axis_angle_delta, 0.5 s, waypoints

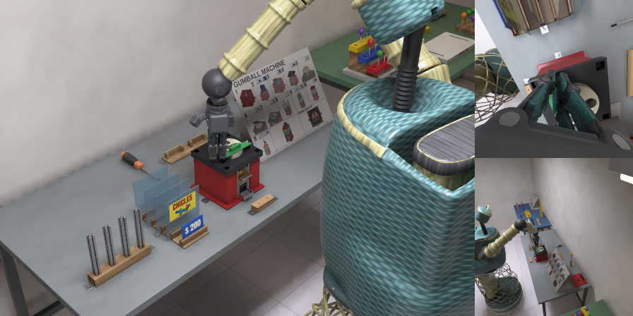R 595 137 184, 0 2 -100, 91 -41 0, 8. Base. Camera -712 978 1191, 68 -48 -55, -58 -82 0

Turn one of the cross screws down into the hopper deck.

position: 0.8 -1.3 -0.1; rotation: 0.00 -0.01 -1.00 66.4; gripper: 0.0
